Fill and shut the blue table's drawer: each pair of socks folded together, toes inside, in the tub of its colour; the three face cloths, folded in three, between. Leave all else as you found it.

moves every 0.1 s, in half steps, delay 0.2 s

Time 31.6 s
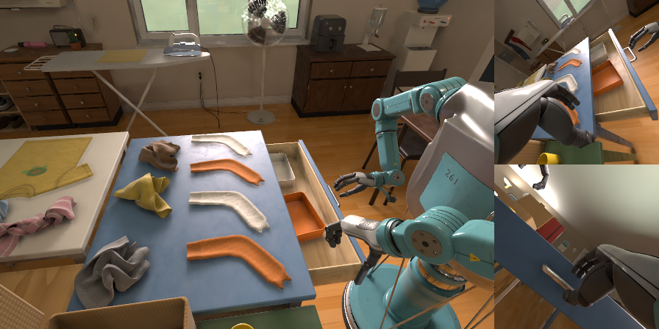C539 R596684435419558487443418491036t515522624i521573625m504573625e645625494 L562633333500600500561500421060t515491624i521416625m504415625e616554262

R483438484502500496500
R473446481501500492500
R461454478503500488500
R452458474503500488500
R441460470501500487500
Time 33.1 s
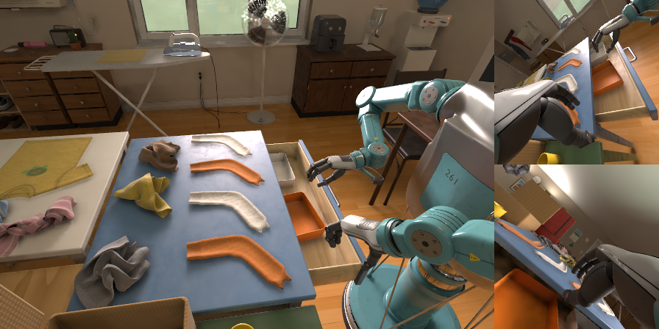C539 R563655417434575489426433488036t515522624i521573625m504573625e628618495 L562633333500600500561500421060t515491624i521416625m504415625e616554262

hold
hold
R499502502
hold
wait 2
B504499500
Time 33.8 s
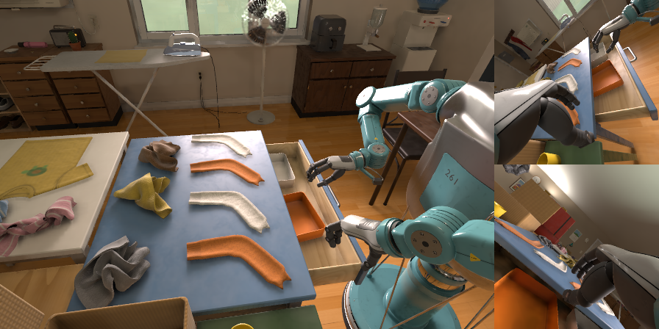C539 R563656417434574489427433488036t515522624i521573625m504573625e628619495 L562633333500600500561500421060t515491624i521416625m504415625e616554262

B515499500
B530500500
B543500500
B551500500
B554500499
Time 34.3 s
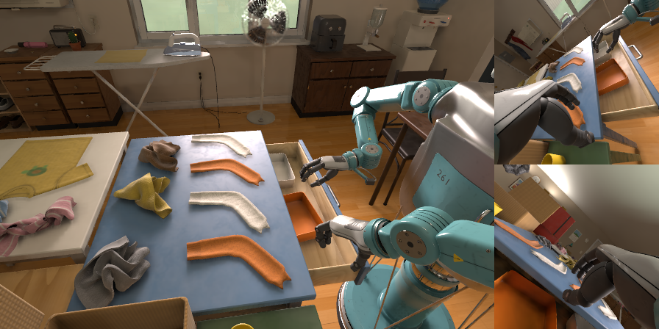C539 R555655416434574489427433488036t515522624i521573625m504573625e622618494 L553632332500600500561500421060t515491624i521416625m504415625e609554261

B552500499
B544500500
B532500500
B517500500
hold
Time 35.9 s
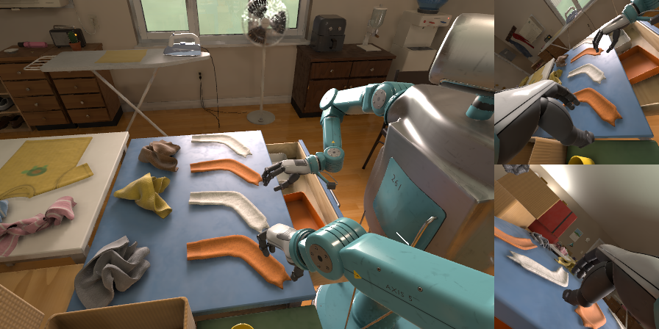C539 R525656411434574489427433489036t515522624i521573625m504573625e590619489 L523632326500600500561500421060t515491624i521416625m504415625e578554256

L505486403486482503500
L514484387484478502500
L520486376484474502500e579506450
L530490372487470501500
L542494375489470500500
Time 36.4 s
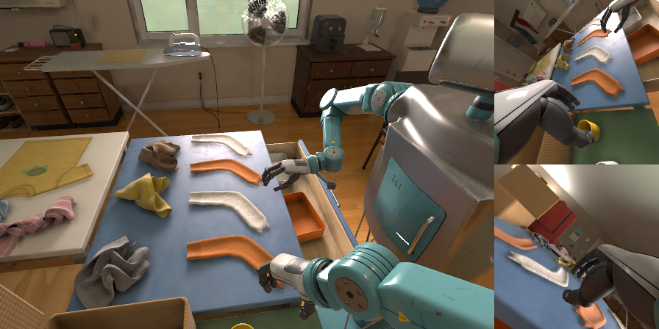C539 R525656411434574489427433489036t515522624i521573625m504573625e590618489 L524630304498599489572494431060t515491624i521416625m504415625e590552247

L551500385490470498500
L558510400492470499500
L561520419496470498500
L559528440503474497500
L553534465506478496500
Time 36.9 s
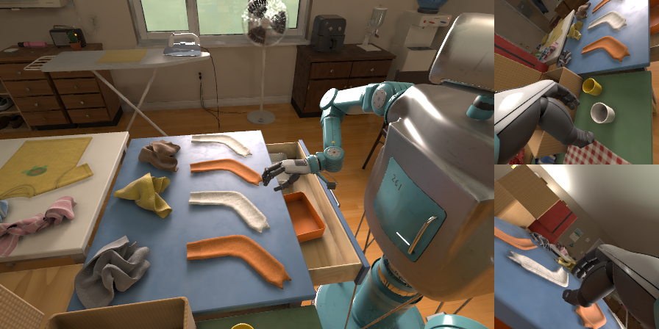C539 R525656411434574489427433489036t515522624i521573625m504573625e590618489 L535629272502598480588489453060t515491624i521416625m504415625e615561234

L545540490508484497500
L533540514509488499500e534600501
L522536531511492500500e519606508
L510528545510496502500e498602514
L501520556509500504500e483594521
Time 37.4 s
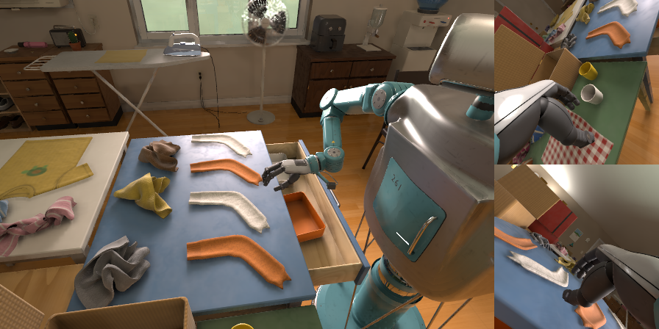C539 R525656411434574489427433489036t515522624i521573625m504573625e590619489 L548638265506599487595490469060t515491624i521416625m504415625e632588230

L497518561509502504500e478588523
L491508559509506504500e471576525
L490502556507506505500e468564526
L490498550505506504500e467550523
L492496542505504504500e473538519
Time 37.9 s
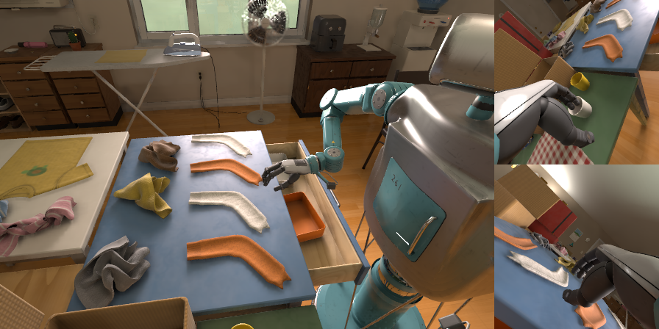C539 R525656411434574489427433489036t515522624i521573625m504573625e590619489 L549643280504600496595496468060t515491624i521416625m504415625e628612235

L492498529503504503500e479526515
L495498517e487516510
L499498508502502501500
hold
hold
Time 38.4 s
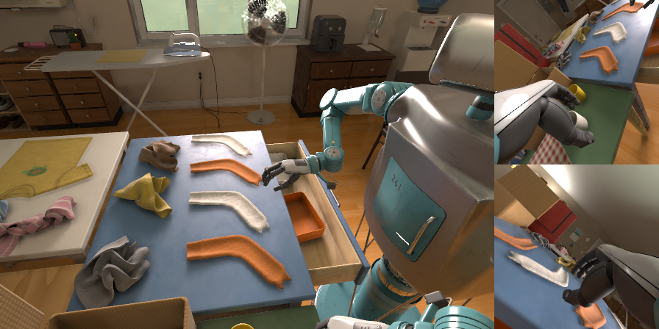C539 R525656411434574489427433489036t515522624i521573625m504573625e590618489 L546643290500600499594499465060t515491624i521416625m504415625e622622240

hold
hold
hold
L500502500
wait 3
R490500492501500498500t500497500i500503500m500503500 L497500507t500496500i500504500m500504500
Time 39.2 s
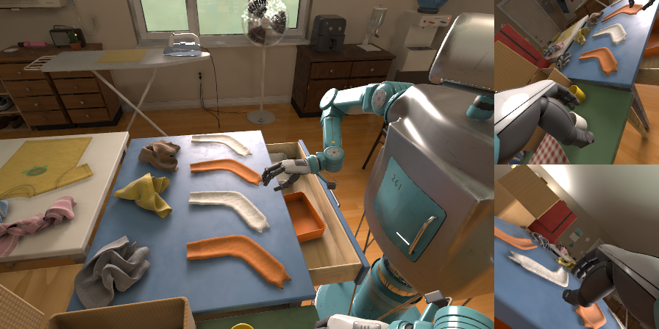C539 R525656411434574489427433489036t515522624i521573625m504573625e590618489 L546643290500600500593500464060t515491624i521416625m504415625e622622240

R476498479502498494500 L492502519500504500500t500495500i500505500m500505500
R454496460503496488500 L484508534500508500500t500495500i500505500
R437496442502496484500 L479512547500510500500t500496500i500505500m500505500
R429494435503496482500 L476512555500510500500t500496500i500504500m500505500
R428492432505494483500e428532438 L477510557500512500500t500496500i500503500
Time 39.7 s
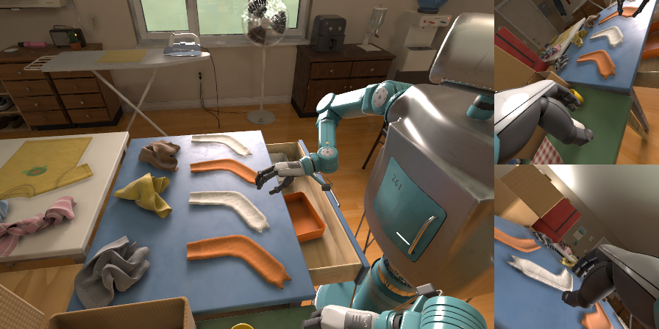C539 R518655405439578490423438486041t515519624i521576625m504575625e587622486 L544644295500600500592500461050t515486625i521421625m504420625e618624242

R430492433505494483500e423520434 L477510557500512500500t500493499i500505499
R430494433503494482500e426512431 L476512555500512500500t500499500i500501500
R429494435503496482500e430506428 L476512555502512501500
R428494434503496482500e431498426 L477512556502510501500
R428494432505494483500 L477512556499510502500
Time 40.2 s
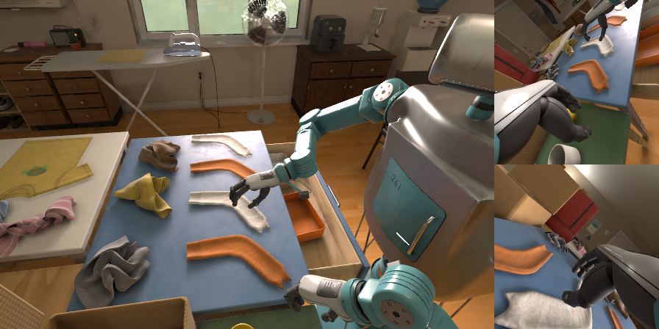C539 R499654387453588490414452481041t515519624i521576625m504576625e568630469 L538647310500600500587499451040t515481624i521426625m504425625e604632251

R430494433505494483500 L477512557499512502500
R429494435503494482500 L477510557500512500500
R428494434502496484500 L477510556502512501500
R428496434502496484500 L477512556502512501500
R432496438504496484500 L478512554500510500500
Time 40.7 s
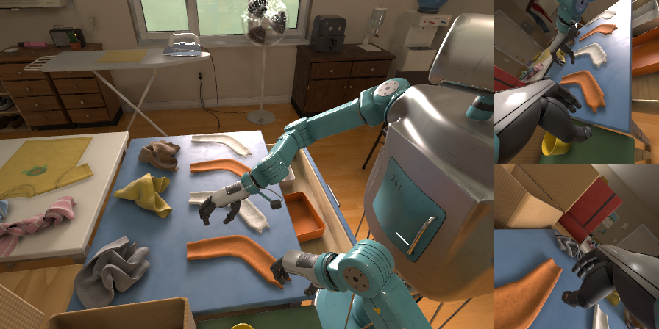C539 R481653370469595492409468475041t515519624i521576625m504576625e550628448 L532650326500600499582499442042t515482624i521425625m504425625e593636262

R448496453503496488500e469462433 L483508541500508500500
R466498471501498492500 L490504524500506500500
R485502490 L495502511
L498500504
R499500502
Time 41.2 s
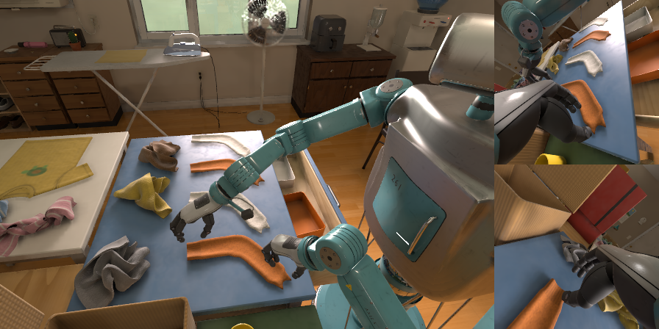C539 R467652357481598494406480471041t515519624i521576625m504576625e541619428 L527652336500600499577499436042t515482624i521425625m504425625e586637270

hold
hold
hold
R497506501502502496500 L500506500502500501500
R494514500503504493500 L499512502501502503500
R489522495503508486500 L497522501503504503500
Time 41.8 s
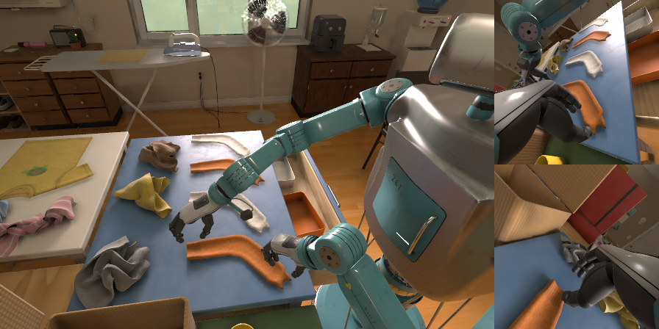C539 R467652357481598494406480471041t515519624i521576625m504576625e541619428 L527652336500600500577500436042t515482624i521425625m504425625e585637271

R487528495504512480500 L497530503505504504500
R487532495505514476500 L497534501504504506500
R491532496505514476500 L497532501504506506500
R496530498505510483500 L500530500
R498526499504506491500 L500528500503502503500
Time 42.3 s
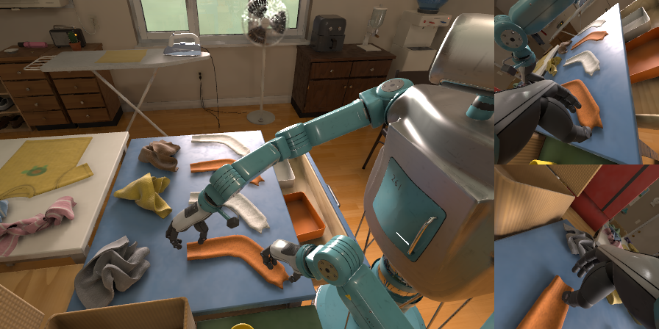C539 R465659357497600499402497480041t515519624i521576625m504576625e539616418 L527659337496600503575505434042t515482624i521425625m504425625e590640270

R500526500 L500526500
R500524500 L500524500500500500500
R500518500 L500518500
R498510499 L500510500
L500504500
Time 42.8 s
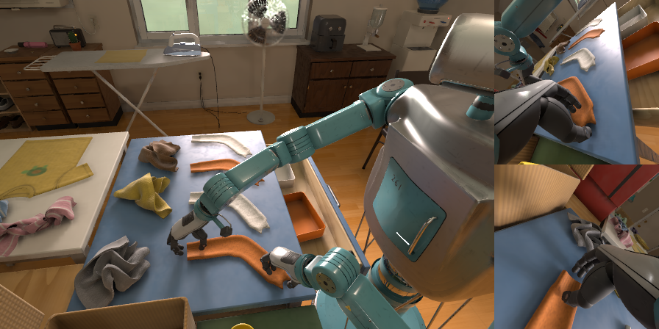C539 R465666357503600501401503484041t515519624i521576625m504576625e540615412 L526666337495600504574507433042t515482624i521425625m504425625e594642269

R500502500
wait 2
R499504502 L500504500
R499506502 L500506500t499500500
hold
Ri499500501
hold
L500506500
Rt500502501i500497500m500498501 Lt500497500i500503500m500502500
R499506502t500504501i500494500m500496501 Lt500495500i500505500m500504500
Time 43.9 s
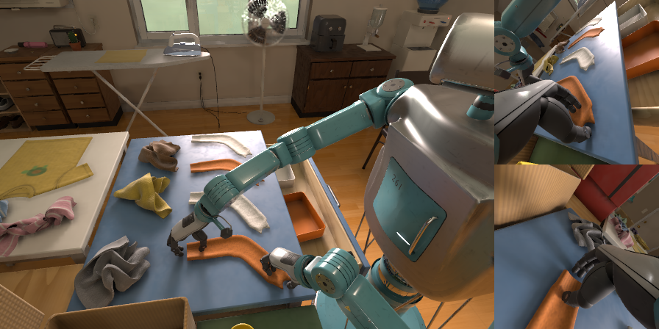C539 R465667356502600500401502484041t515519624i521575626m504576625e540615411 L526667337495600504574507433042t515482624i521425625m504425625e594642269

R499504502t500505500m500495500 L500504500i500505500m500504500
Rt500506500i500493500m500494500 Lt500495500i500505500m500504500
Rt500506500i500493500m500494500 Lt500495500i500505500m500504500
R502504501i500492500m500495500 Lt500495500i500505500m500504500
Rt500505500i500492500m500494500 Lt500494500i500505500m500504501
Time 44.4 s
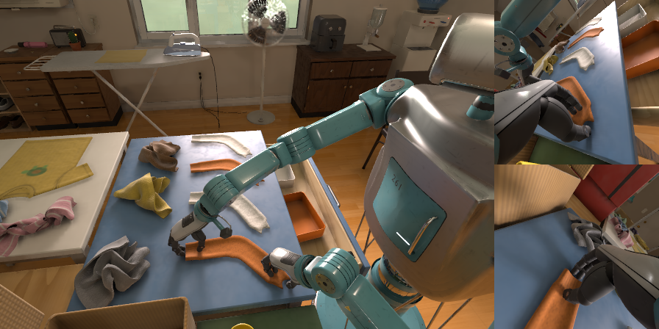C539 R464667356503600500401503484030t515524625i521570626m504569626e540615411 L527667337495600504574506433033t515479625i521432626m504430625e594642269

Rt500506500i500492499m500494500 Lt500494500i500506500m500504501
Rt500506500i500491499m500494500 Lt500494500i500506500m500505500
Rt500506499i500492499m500494499 Lt500493500i500506500m500506500
Rt500507500i500494500m500494500 Lt500493500i500506500m500506500
Ri500495500m500495500 Lt500493500i500506500m500506500
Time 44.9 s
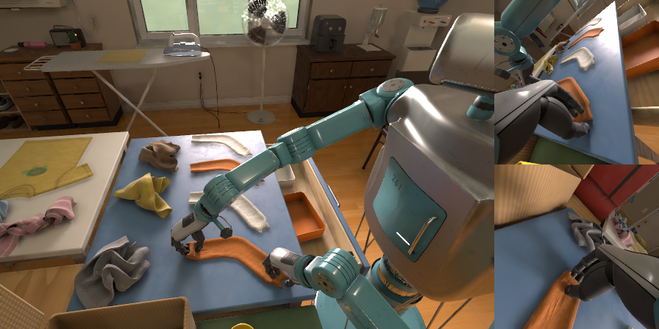C539 R465667356503600501401503484012t515531625i521557626m504560626e540615411 L527667337495600504574507433020t515474625i521440626m504437626e594642269

Rt500506500i500495500m500495500 Lt500492499i500506499m500506499
Rt500507499i500494499m500494500 Lt500492499i500507499m500506499
Rt500508499i500494498 Lt500492499i500506499m500505500
Rt500505499m500494499 Lm500505500
Rt501512496i499493497m500497498 Lt500495500i500503499m500505500
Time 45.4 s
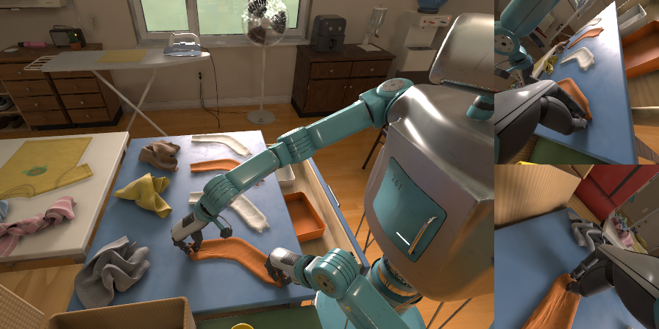C539 R465667356503600501401503484000t515537625i521551626m504552626e540615411 L527667337495600504574507433002t515465625i521449625m504446625e594642269

Rt503527489i498483493m501493496 Lt500494500m500505500
Rt505539480i496475487m501489493 Lt500493500m500504500
Rt506542477i497472485m501488493 Lt500492499
Ri498472485 Li500501500
Lt502481493i498511496m500506497
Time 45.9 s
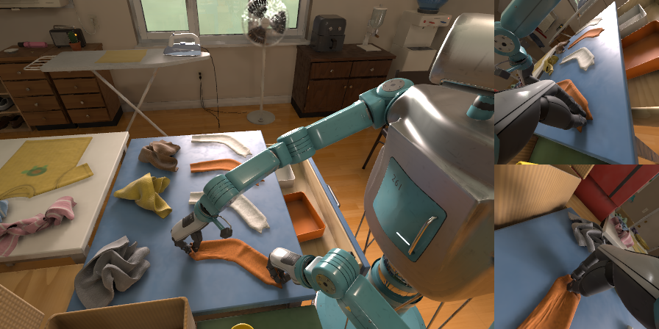C539 R465667356503600501401503484000t514538625i521550625m505549625e540615411 L527667337495600504574507433000t515461626i521451625m504452626e594642269

Rt507541477m501487493 Lt504468484i497521490m501511493
Ri496474485 Lt506460476i496528485m502514491
Rm501487493 Lm502513492
Lt507464478
Lt507465479
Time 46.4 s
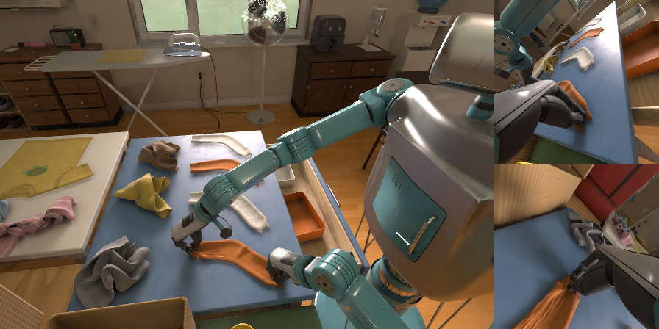C539 R465667356503600501401503484000t514539625i522548625m506550625e540615411 L526667337495600504574507433000t513453623i522452625m503454625e594642269

R499502502 L500498500i496524486
R499498502 L500494500
R499488502 L498486499
R500478500 L498478499
R501470498 L500472500
R501468498 L500468500
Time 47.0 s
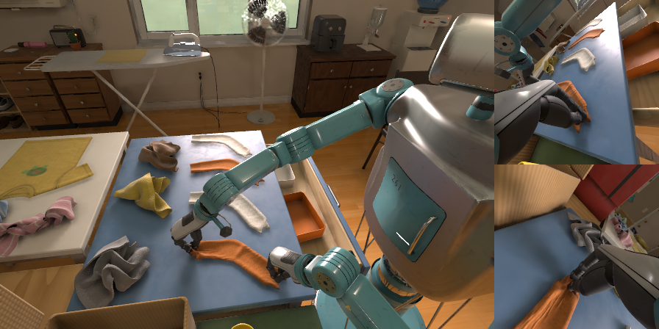C539 R465665357503600501401503484000t514539625i522548625m505550625e540615412 L526665337495600504574507433000t513453623i522453625m504453625e594642269

R500470500 L500468500
R500470500 L499470502t502504501i500497501m500496500
R498474499 L499476502
R500482500 L500482500i499499500
R500490500 L500490500t502491496i499507497m500502499
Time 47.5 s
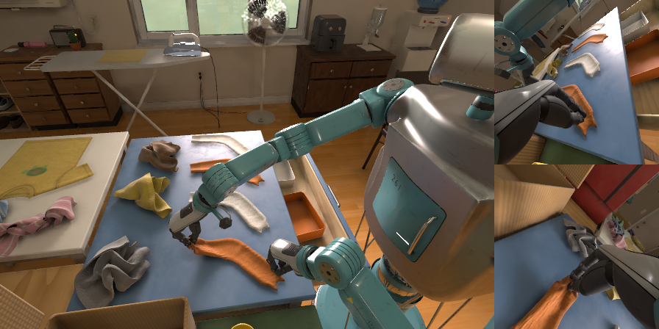C539 R465657356503600501401503484000t514539625i522548625m505550625e538612413 L526657337495600504574507433000t514455624i522449626m504452625e590640269

Lt502489496i499508497
Lt501493497i499505498m500502499
Lt501500499i500501499m500499500
hold
Lt501499499i500502499
hold
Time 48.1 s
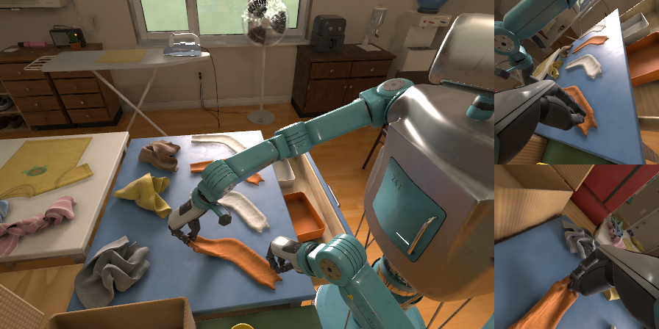C539 R465655356503600501401503484000t514539625i522548625m505550625e538611413 L526655337495600504574507433000t514455623i522449626m503450625e589639269

Lm500501500
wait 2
L495502502t500501500i500499500m500498500
L488502504t500512501i500489502m499489501
L475504507498498499500t500524502i501480502m500478502
L468508511499496497500t500525501i500477500m501480500
L465510512497496497500i499484499m501484500
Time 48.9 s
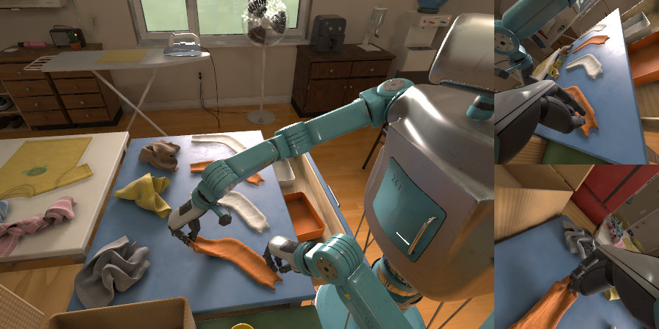C539 R465655356503600501401503484000t514539625i522548625m505550625e538611413 L525656338495600504574507433005t514463624i523442627m503444625e588639270

L468510511497496497500t501507499m501492499
R501500498 L472510510498494499500t501502500
L477512508498494499500i500500499
L483512506499496497500
L490512504499496497500t501499500i499501499
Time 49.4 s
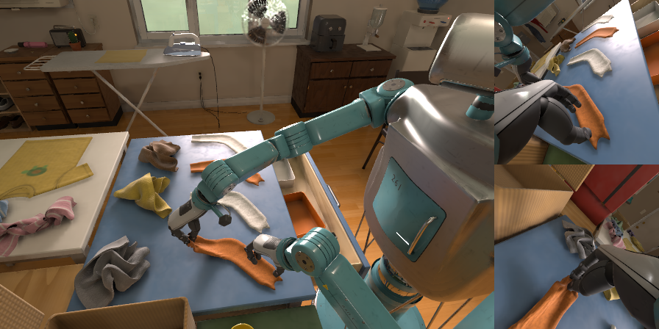C539 R465655356503600501401503484000t514539625i522548625m505550625e538611413 L516658341497600502577503436045t514483624i522422626m504424625e583638275

L495514502
L500516500
L501518498
L500518500
L500520500
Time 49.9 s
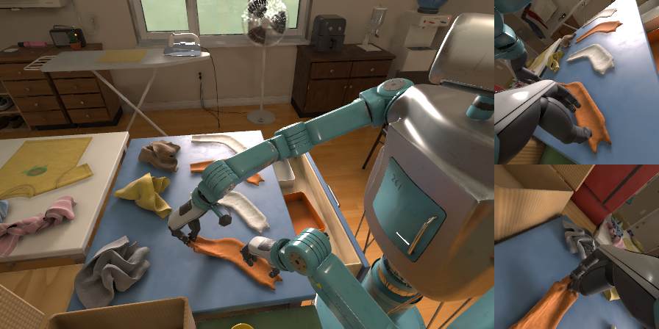C539 R465655356503600501401503484000t514539625i522548625m505550625e538611413 L514662341499600501578502438044t515483624i521424625m504424625e582638278

L500520500
L500516500
L500510500
hold
hold
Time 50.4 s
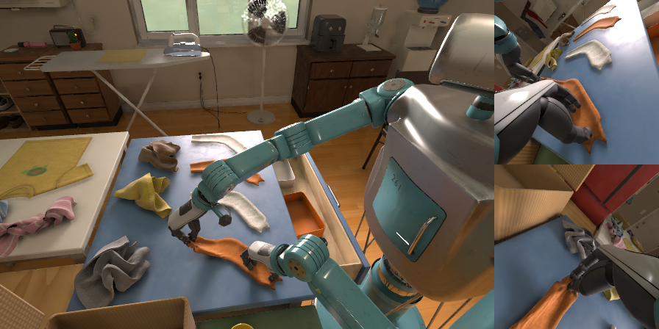C539 R465655356503600501401503484000t514539625i522548625m505550625e538611413 L514667341499600501578502438044t515483624i521424625m504424625e584640278

Lt500498500i500502500m500503500
Lt500495500i500504500m500505500
hold
Li500503500m500505500
Lt500496500i500503500m500505500
Li500503500m500505500
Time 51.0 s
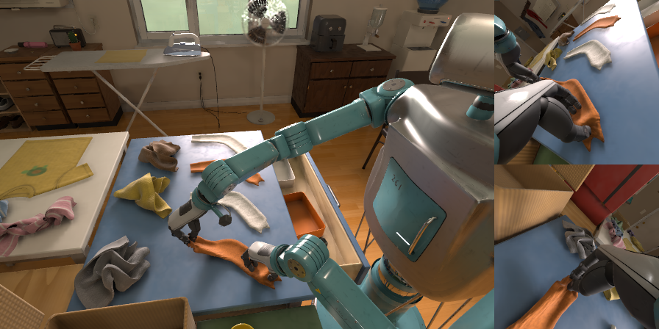C539 R465655356503600501401503484000t514539625i522548625m505550625e538611413 L514667341499600501578502438036t515479624i521427625m504428625e584640278

Lt500496500i500503500m500505500
Lt500496500i500503501m500505500
Lt500496500i500503501m500505500
Lt500496500i500504500m500505500
Lt500495500i500506500m500505500
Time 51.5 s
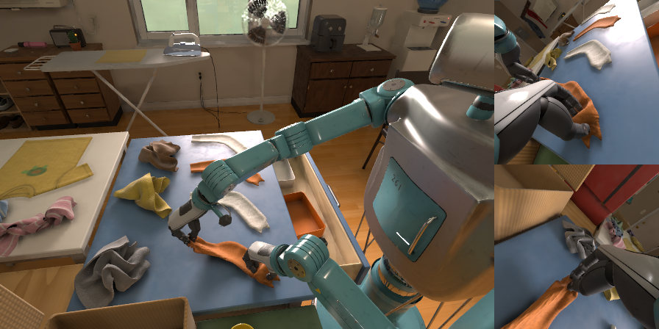C539 R465655356503600501401503484000t514539625i522548625m505550625e538611413 L514667341499600501578502438026t515475624i521432625m504436625e584640278

Lt500495500i500506500m500505500
Lt500495500i500506500m500505500
Lt500495500i500506500m500506500
Lt500495500i500506500m500506500
Lt500495500i500507500m500506500
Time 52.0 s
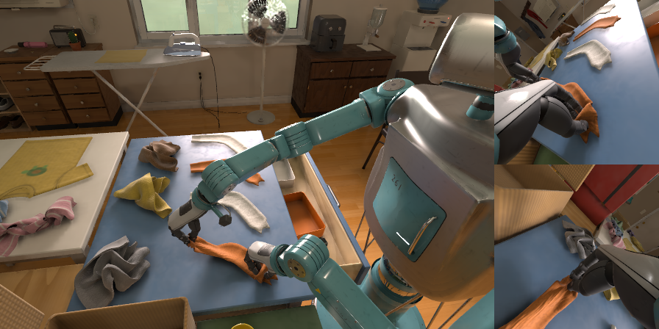C539 R465655356503600501401503484000t514539625i522548625m505550625e538611413 L514667341499600501578502438012t515469624i521440626m504443626e584640278

Lt500495500i500507500m500506500
Lt500495500i500507499m500506499
Lt500494500i500507498
Lt500493499
Lt501490497i500508497m500504498
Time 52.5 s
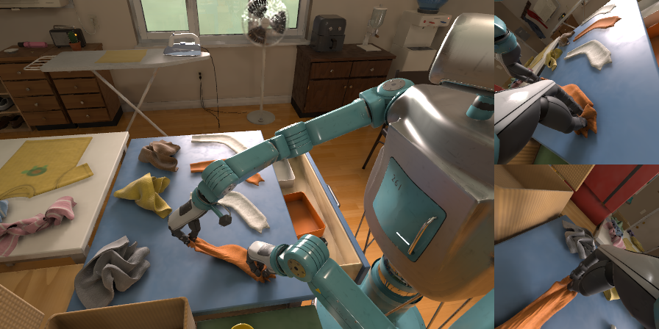C539 R465655356503600501401503484000t514539625i522548625m505550625e538611413 L514667341498600501578502438000t515464625i521448626m504451626e584640278

Lt502475489i498518492m501510495
Lt505463480i496526486m502514492
Lt505459477i496529484m502515491
hold
hold
hold
Li496529484
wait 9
Rt507541477
hold
hold
hold
hold
R502498501 L500496500
R504492502 L501486503
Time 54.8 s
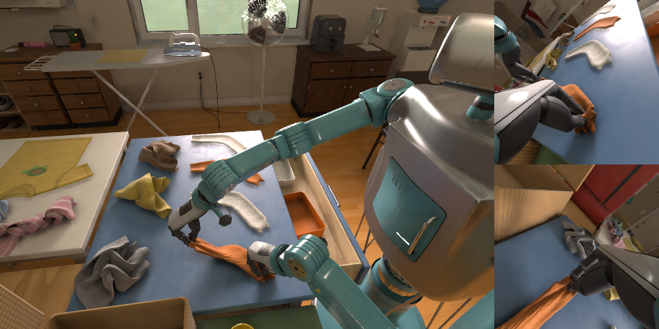C539 R465655356503600501401503484000t514539625i522548625m505550625e538611413 L514667341498600501578502438000t515461625i522449626m504452626e584640278

R506486502 L501468507
R507478503 L503452510
R508474501 L502446512
R508472501 L503448510
R508470501e494486510 L503448510
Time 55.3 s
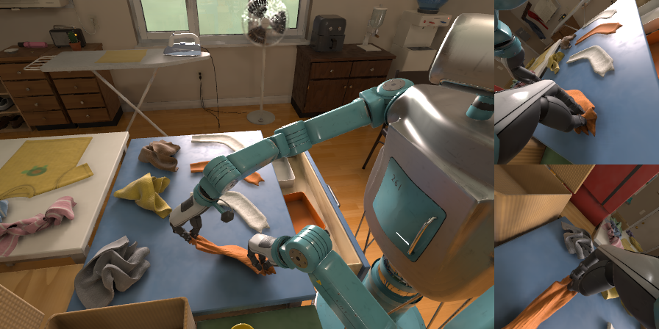C539 R466652357503600501401503484000t514539625i522548625m505550625e538611414 L515659343499600501578502438000t515461625i522449626m504452626e581638278

R508466501 L501448509500502500500
R510466502 L502448512500506500500
R509464499 L503448510500506500500
R508460501 L503448510500506500500
R508460501 L503450510500506500500
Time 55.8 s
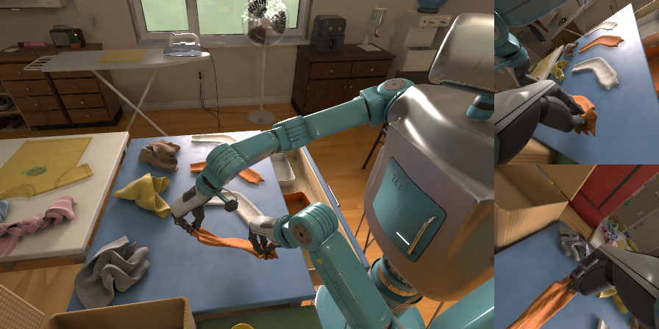C539 R469643357503600501401503484000t514539625i522548625m505550625e536608417 L515646345498600501577502436000t515461625i522449626m504452626e575634280

R506472502 L501462507500506500500
R502482501501500498500 L501476503
L502490501
R501496498 L499496502
hold
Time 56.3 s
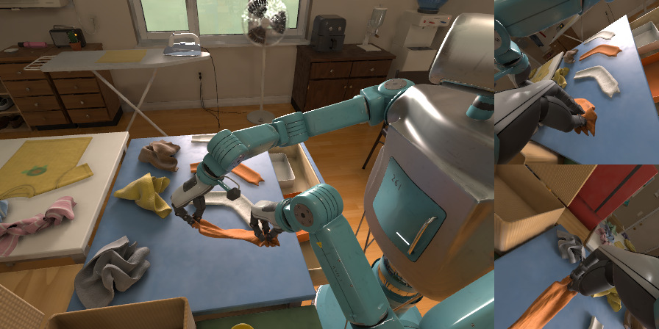C539 R470635357504600501401504484000t514540625i522548625m505550625e535605417 L516636347498600501574502433000t515461625i522449626m504452626e570628282

R500500500
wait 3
B499495500
B499485500
L501500503 B500474500
B500465500
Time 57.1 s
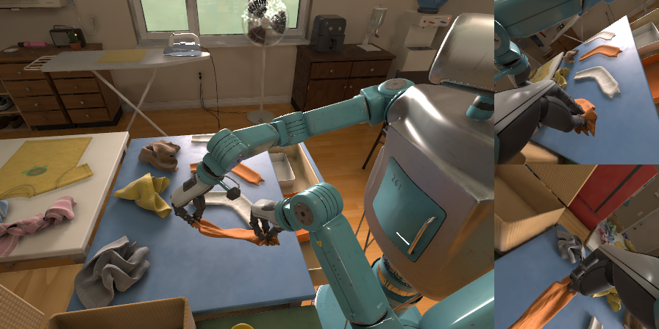C539 R470635358504600501401504484000t514540625i522548625m505550625e535605418 L516635348498600501574502433000t515461625i522449626m504452626e569628283

B500456500
B500449501
B500443501
B500438500
B500436500
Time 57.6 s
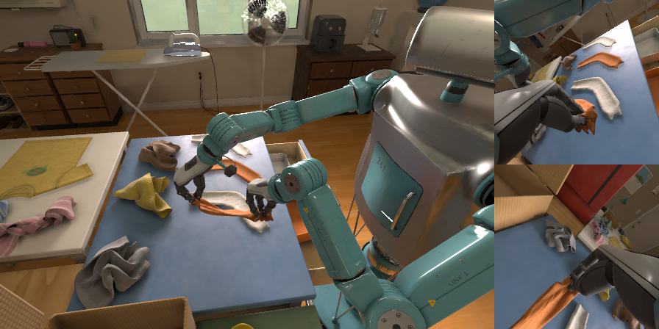C539 R467635378504600501401504484000t514540625i522548625m505550625e532605438 L513635368498600501574502433000t515461625i522449626m504452626e567628303

B500435500
B500435500
B500437501
B499441501
B499447500
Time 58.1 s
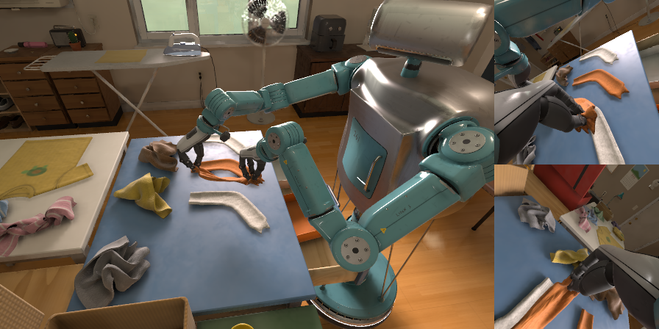C539 R461635414504600501401504484000t514540625i522548625m505550625e526605474 L507635404498600501574502433000t515461625i522449626m504452626e561628339

B500454500
B500462500
B500471500
B500481500
B500491500
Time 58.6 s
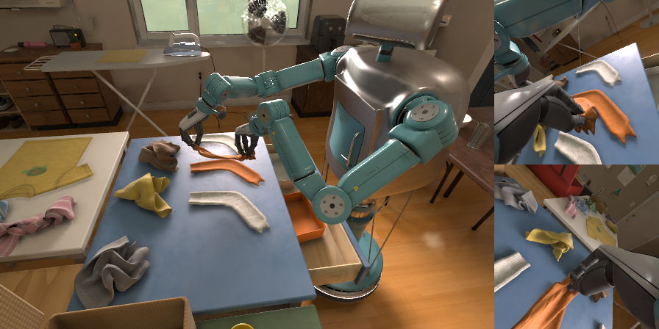C539 R457635442504600501401504484000t514540625i522548625m505550625e522605502 L503635432498600501574502433000t515461625i522449626m504452626e557628367

hold
hold
hold
hold
hold
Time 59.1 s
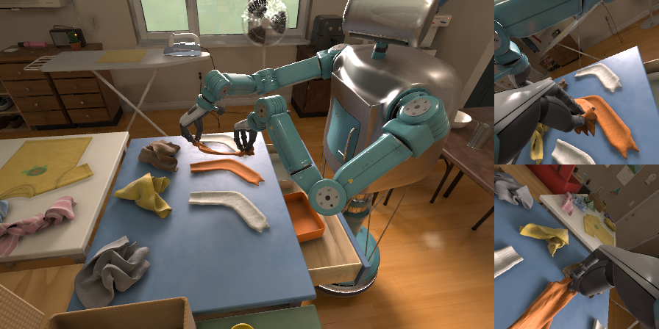C539 R456635446504600501401504484000t514540625i522548625m505550625e521605507 L502635437498600501574502433000t515461625i522449626m504452626e556628372

hold
R501508507 L501508507
R501520513499498502500 L503518519
R503536525499496502500 L504536532
R504548534499496502500 L505548541
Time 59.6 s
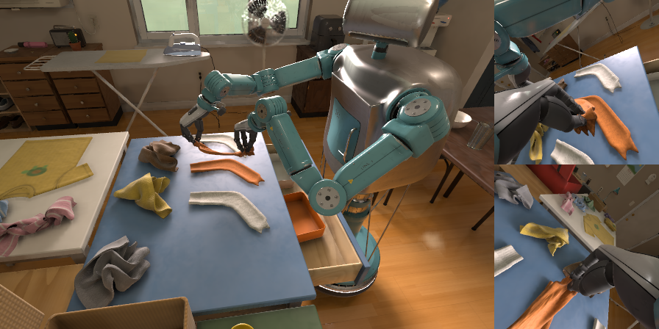C539 R456637447504600501401504484000t514540625i522548625m505550625e521605507 L502637438498600501574502433000t515461625i522449626m504452626e556628372

R502554533498496504500 L505554541
R503552525498496504500 L506550533500502500500
R503546514499496502500 L503546519
R500542504499496502500 L501542509
R498540499 L500540500
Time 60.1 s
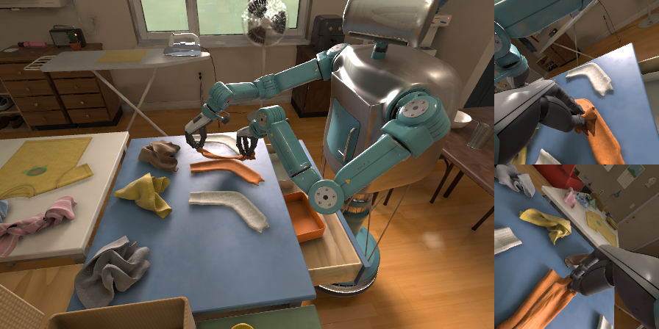C539 R457649455501600500402501480000t514540625i522548625m505550625e524614516 L504649447499600501574502432000t515461625i522449626m504452626e559634377

R500538496 L500536494
R499534491 L499534491
R497530490 L497530490
R498526488 L498528488
R498526488 L499526487
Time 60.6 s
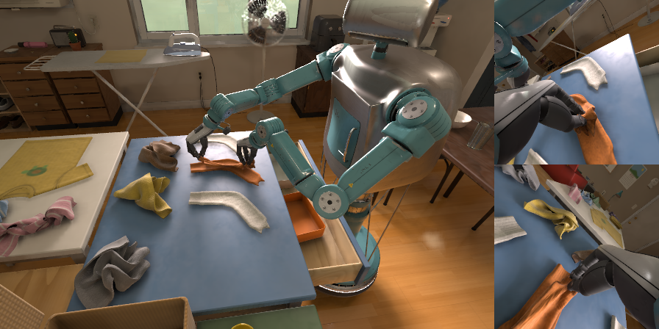C539 R457659454500600500402500478000t514540625i522548625m505550625e526619516 L504659446499600501573502432000t515461625i522449626m504452626e563638377

R499524487 L499524487
R500520485 L497520486
R498514488 L498514488
R499508493 L499508493
hold
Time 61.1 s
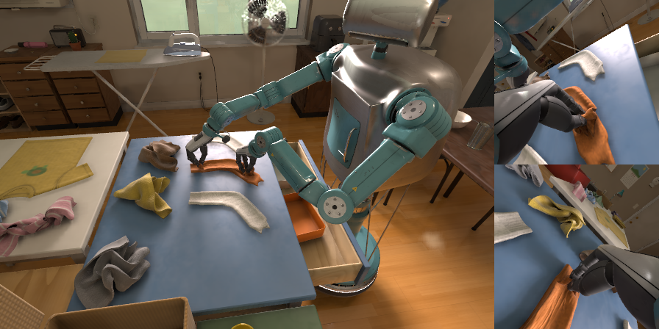C539 R456665450500600500402500478000t514540625i522548625m505550625e527620512 L503665443499600501573502432000t515461625i522449626m504452626e566640374

hold
hold
hold
hold
R498500499
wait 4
